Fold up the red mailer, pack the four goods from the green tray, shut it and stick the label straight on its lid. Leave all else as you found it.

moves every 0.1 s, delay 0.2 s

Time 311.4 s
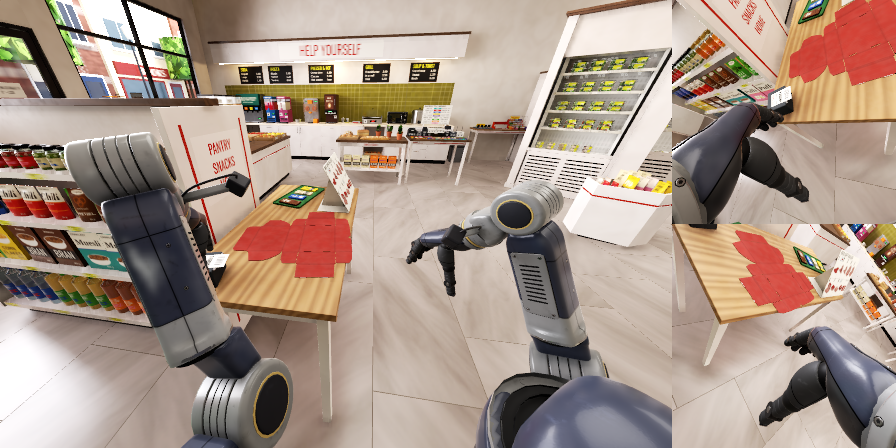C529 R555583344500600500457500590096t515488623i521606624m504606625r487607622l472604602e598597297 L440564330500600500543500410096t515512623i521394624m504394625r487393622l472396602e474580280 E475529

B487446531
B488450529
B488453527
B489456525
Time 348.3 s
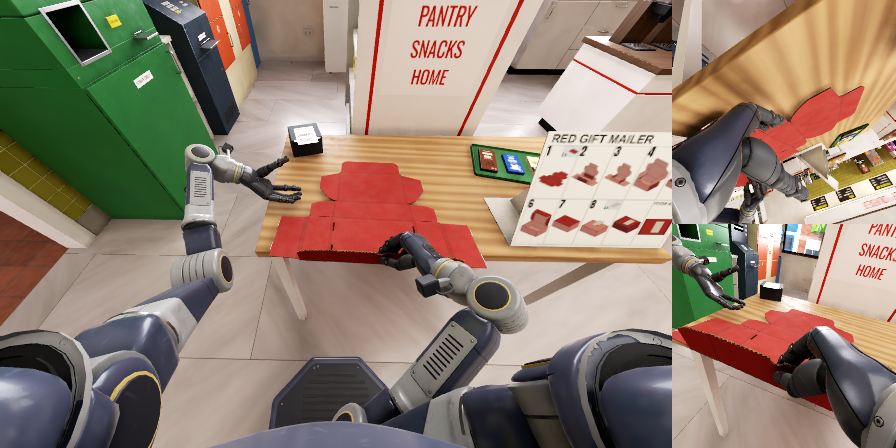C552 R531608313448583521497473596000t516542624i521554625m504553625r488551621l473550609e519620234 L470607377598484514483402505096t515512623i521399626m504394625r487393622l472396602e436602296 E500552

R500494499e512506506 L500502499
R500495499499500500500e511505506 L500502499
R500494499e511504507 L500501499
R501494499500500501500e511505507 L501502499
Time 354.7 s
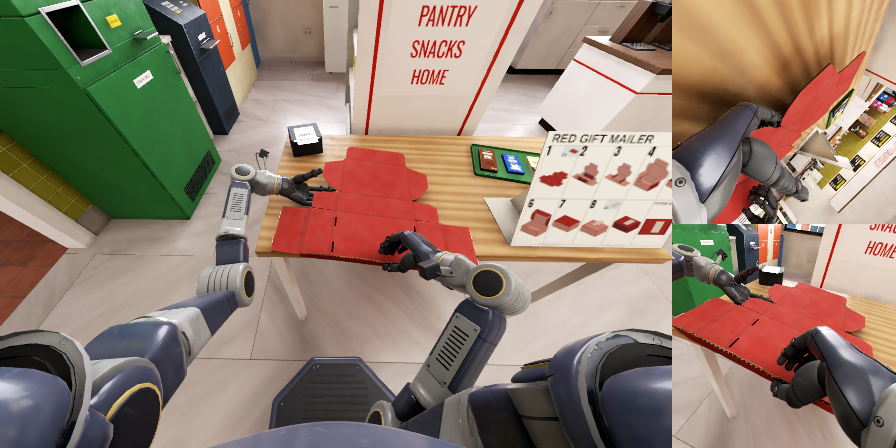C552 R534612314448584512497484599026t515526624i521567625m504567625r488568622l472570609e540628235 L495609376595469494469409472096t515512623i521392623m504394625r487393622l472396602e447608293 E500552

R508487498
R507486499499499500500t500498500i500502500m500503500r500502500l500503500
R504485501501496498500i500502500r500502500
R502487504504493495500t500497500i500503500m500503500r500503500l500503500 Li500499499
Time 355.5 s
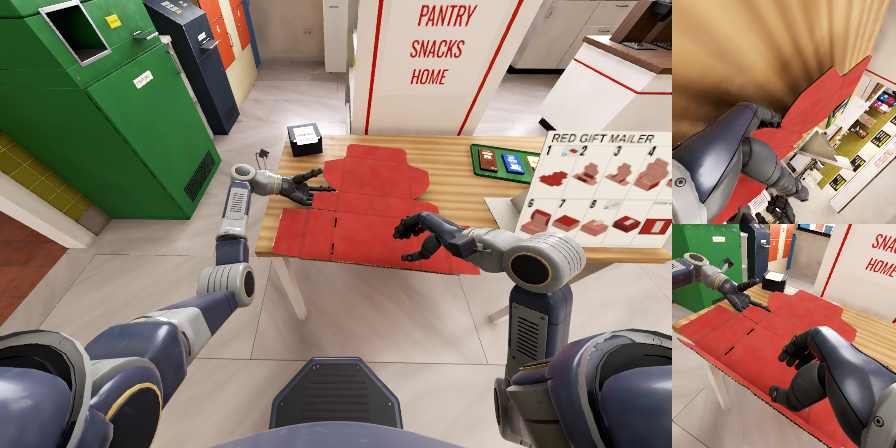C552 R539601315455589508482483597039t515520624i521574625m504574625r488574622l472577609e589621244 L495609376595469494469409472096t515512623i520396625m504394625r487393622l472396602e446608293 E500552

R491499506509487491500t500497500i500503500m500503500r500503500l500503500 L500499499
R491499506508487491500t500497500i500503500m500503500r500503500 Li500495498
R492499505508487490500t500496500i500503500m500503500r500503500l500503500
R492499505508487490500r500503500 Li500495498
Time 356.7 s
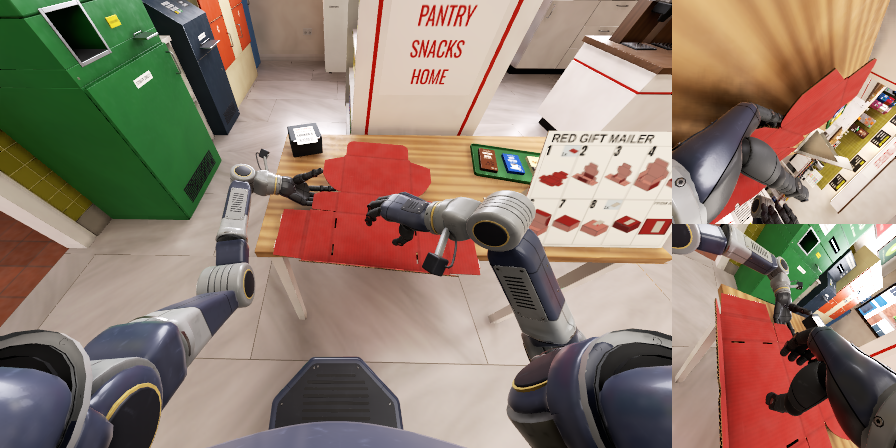C552 R529601325489596525421476557061t515509624i521585625m504585625r487585622l472587609e602608264 L495609376595469494469409472096t515512623i521394624m504394625r487393622l472396602e446608293 E500552

R492500505508487490500t500496500i500503500m500504500r500504500l500503499
R492500505508487491500t500498500m501503500r500502500
R492500505508487491500t500496500i500504500m501504500r500503500l499505498 Li500496498
R492500505508487490500m500502500 Li500496498
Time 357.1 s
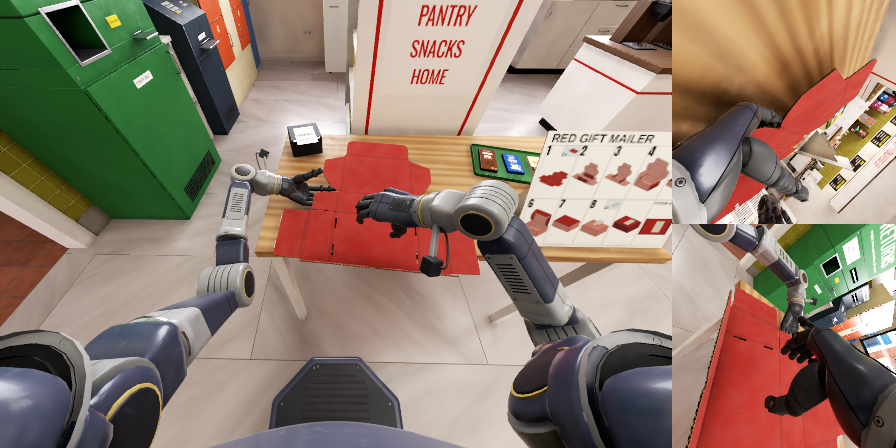C552 R526601328497593536409483537068t515505624i521588625m504589625r487590622l473589609e604603270 L495609376595469494469409472096t515512623i521395624m504394625r487393622l472396602e446608292 E500552

R492500505508487490500t500496500i500504500m500503500r500504500l500504498 Li500495498
R492501504508487491500e503487513 Li500495497
R494509503507489493500t500497500i500503500m500503500r500503500l499506498
R496519502505492494500l499505498
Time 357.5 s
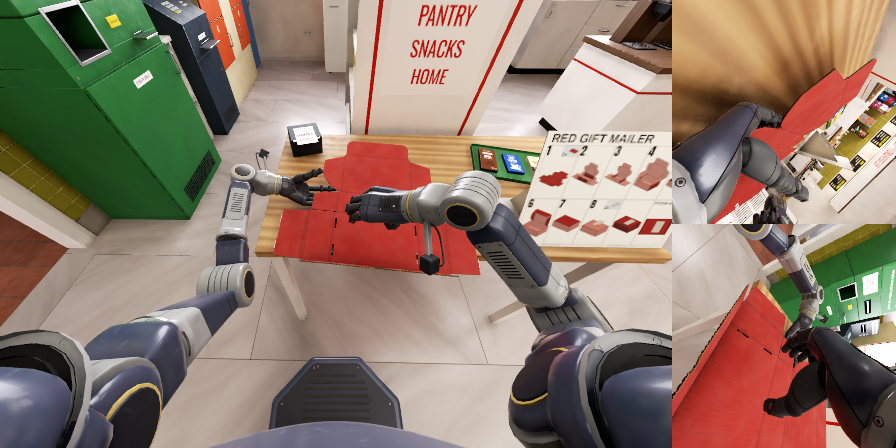C552 R523601331502588547402494516076t515501624i521593626m504592625r487593622l473591608e605597276 L495609375595469494469409472096t515512623i521393624m504394625r487393622l472396602e446608292 E500552

R498530501503496497500
R499539500501498499500
R500538499
R500531498
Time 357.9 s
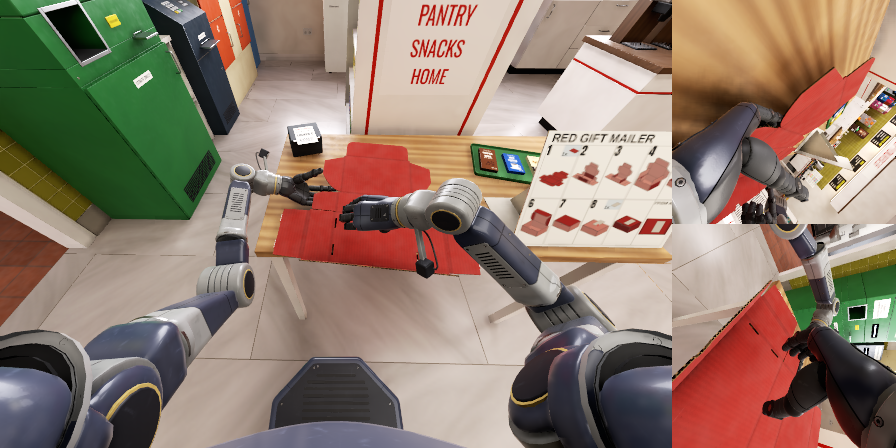C552 R521611332503585553400500506081t515499624i521595626m504594625r487595622l473594607e604603270 L495609375595469494469409472096t515512623i521393624m504394625r487393622l472396602e446608292 E500552

R500523499 Li501496498
R500519499e498505490
R499517499
R500516499
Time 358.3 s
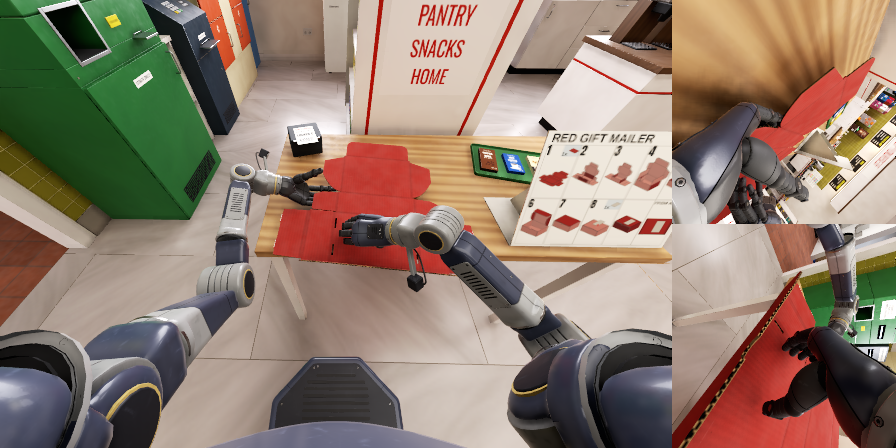C552 R521624333503585553400500505081t515499624i521595626m504594625r487595622l473594607e602609263 L495609376595469494469409472096t515512623i521393624m504394625r487393622l472396602e446608293 E500552

R501515500
Ri503501500
Li500498499m500503501r500501500
Rt503501501
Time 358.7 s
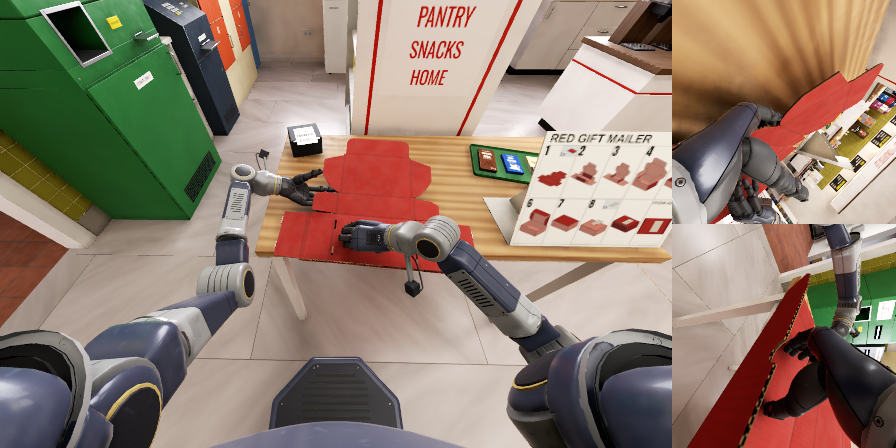C552 R521627333501584554400498505080t513499624i517594625m504594625r487595622l473594607e601610260 L495610376595470494469409472096t515512623i522391623m504392625r487392621l472396602e446608294 E500552

Ri505502501 L501498500501501499500m500504501
Rt504501501i506502501 L507497502503504499500i500499499
L514496503506508498500m500504501
Rt505501500i507503500 L512493499511509497500i500499499m500504501
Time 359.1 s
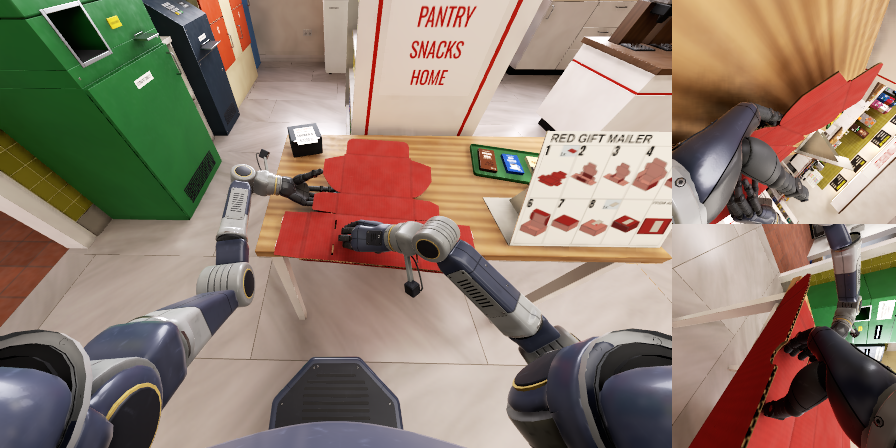C552 R521627333501584554400498505080t513499624i517593625m504594625r487595622l473594607e601610260 L495609376595469492468410471096t515512623i521391623m504392625r487393621l472396602e446606295 E500552

Ri507503500 L505492493515507497500m500504501
Ri508503500 L500492489517506497500
Rt505501501i508503500 L499492487518506496500i500499499m500504501
Ri509503500 L499492486518505497500
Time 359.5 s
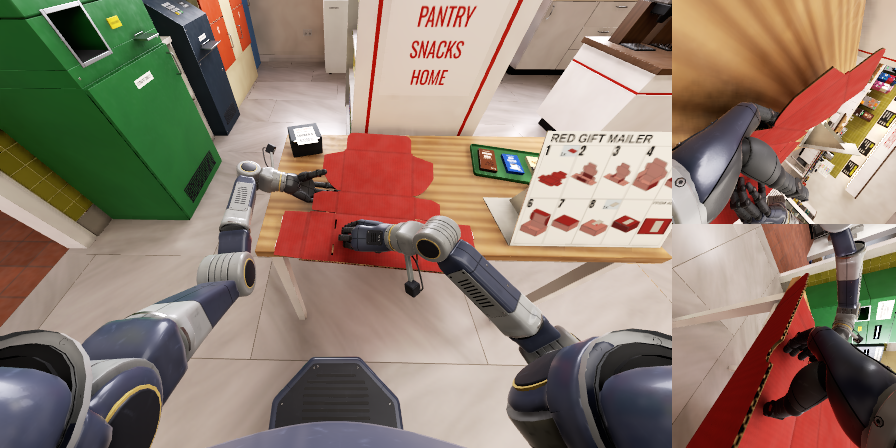C552 R521627333501584554400497505080t514498624i518593625m504594625r487595622l473594607e601610260 L499607374592470476462417459096t515512623i521392623m504393625r487393621l472396602e447604297 E500552

Rt505502501i509503500 L499493485518505498500
Ri510503500 L500493484518506498500
Ri510503500 L500494484518506499500m499504500
L500495483518506501500
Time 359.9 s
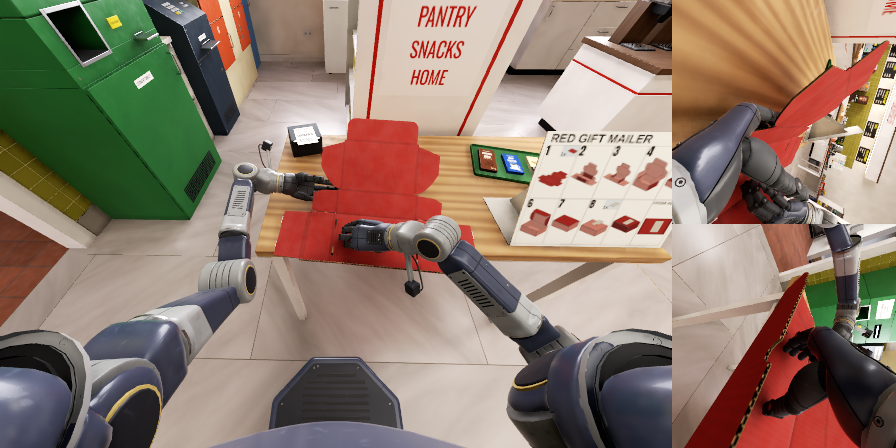C552 R521627333501584555400497506080t515499625i519594625m504594625r487595622l473594607e601610260 L498604368589475462456432441096t515512623i521393624m505393625r487393621l472396602e447607294 E500552

Rt504501500i510503500 L500495483518506502500
L501495483518506503500m500504501
L501496482517506505500
L501496482517506506500i501496498
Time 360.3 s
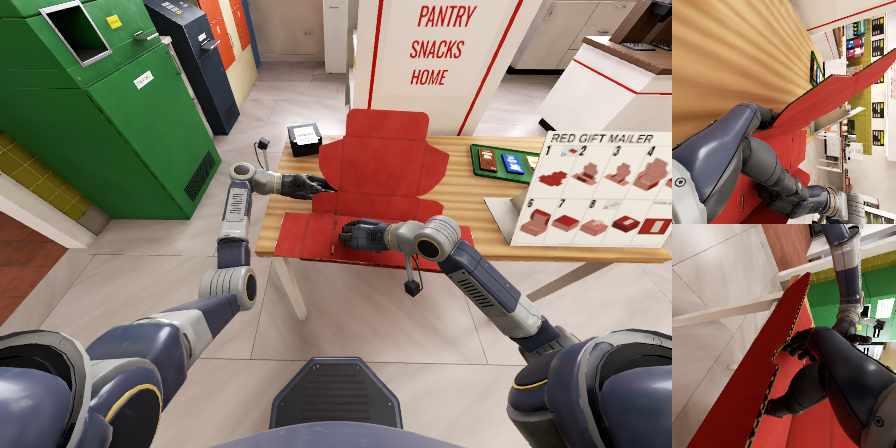C552 R521627333501584555400497506080t516499625i521594625m504594625r487595622l473595607e601610260 L497603361586490450452449428096t515512623i521394624m503394625r487393621l472396602e447610291 E500552

L500497482517505506500
Rt502500500 L500498481517504506500i500499500m501505501
L501500481517504506500
L501501482517504507500r500502501
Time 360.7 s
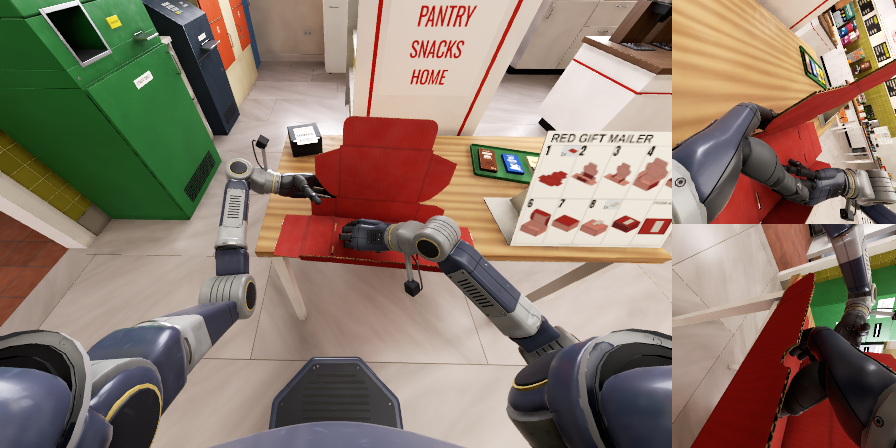C552 R521627333501584554400497506080t516500625i521595626m504594625r487595622l473595607e601610260 L498602353582512444451465420096t515512623i521394624m503393625r487392621l472396602e447613287 E500552

Rt502499500i508502499 L501502481516503508500
L502503480515502508500i500501500e496510485
L502504479514501509500r501502501
Rt502499500 L502505479512501510500
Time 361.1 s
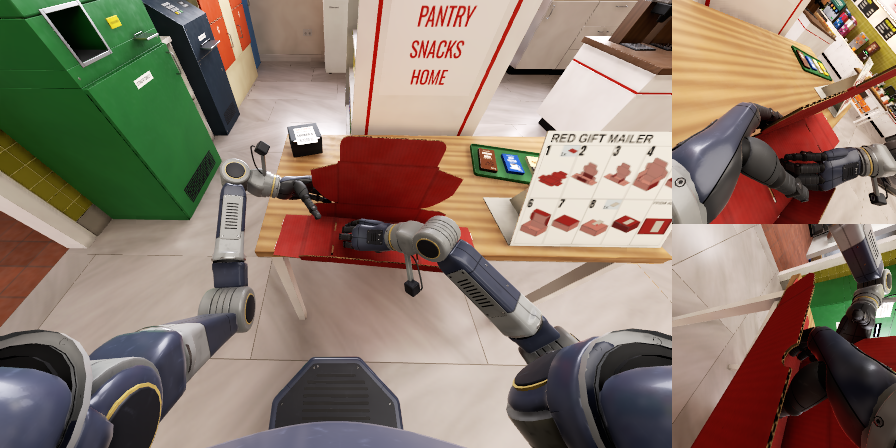C552 R521627333501584554400497507080t516500624i521595625m504594625r487595622l473595607e601610260 L498604345577536447451480415096t515512623i521394624m504395625r487393621l472396602e446618281 E500552

L503506478511500510500
Rt501499500 L503509479510499509500r500503501
Ri508502501 L503511480508499508500m501502501
L503510483506500507500
